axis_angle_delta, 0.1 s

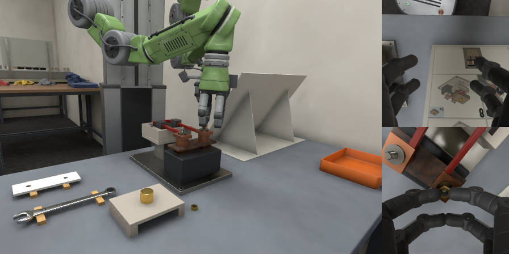R 468 52 126, 0 0 -100, -77 64 0, 7, tips 18 -12 130, 18 11 131, -18 6 130, -18 -6 130. L 249 190 168, 0 -1 -100, -20 98 0, 72, tips 18 44 146, 18 -44 147, -18 -44 147, -18 44 147. Base. Camera 948 -262 271, -86 45 -25, 46 89 5

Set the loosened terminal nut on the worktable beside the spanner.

right position: -0.8 0.4 -0.1; rotation: 0.01 0.00 1.00 30.0; gripper: 0.0; thumb: 0.0 0.5 -0.3; index: 0.0 -1.0 -0.5; middle: 0.0 -0.6 -0.3; ring: 0.0 0.6 -0.3
left position: 0.0 0.0 0.0; gripper: 7.3; thumb: 0.0 -0.1 0.0; index: 0.0 0.0 0.0; middle: 0.0 0.0 0.0; ring: 0.0 0.0 0.0
base: 0.0 0.0 0.0
